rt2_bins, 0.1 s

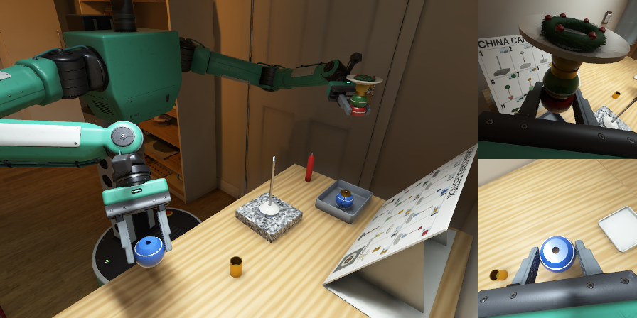R 597 -462 158, 59 -38 -72, -53 -85 1, 54. L 816 143 295, 54 -79 -30, -83 -56 0, 45. Base. Camera 911 -691 541, -44 76 -48, 86 51 2

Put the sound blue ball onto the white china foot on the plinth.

0 131 145 136 128 127 135 152 128 128 128 128 128 128 174 128 128 128
